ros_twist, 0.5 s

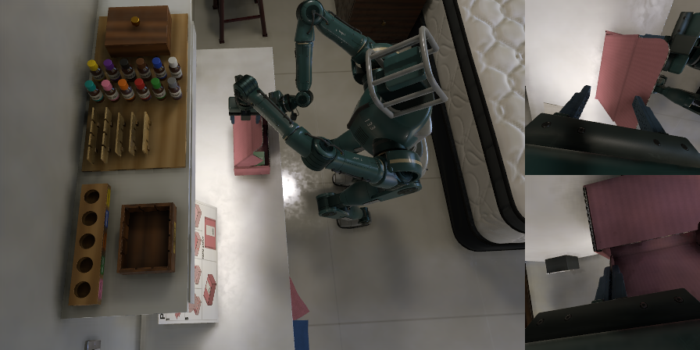R 510 -106 108, 90 3 -43, -4 100 -2, 2. L 547 2 250, 4 -1 -100, -100 0 -4, 75. Base. Camera 524 692 1514, -2 -35 -93, -100 4 1

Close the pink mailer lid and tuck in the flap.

right_twist: {linear: {x: 0.000, y: 0.000, z: 0.000}, angular: {x: 0.00, y: 0.00, z: 0.00}}
right_gripper: {position: 0.000}
left_twist: {linear: {x: -0.038, y: 0.004, z: -0.039}, angular: {x: 0.00, y: 0.00, z: 0.00}}
left_gripper: {position: 0.072}
cmd_vel: {linear: {x: 0.000, y: 0.000}, angular: {z: 0.000}}
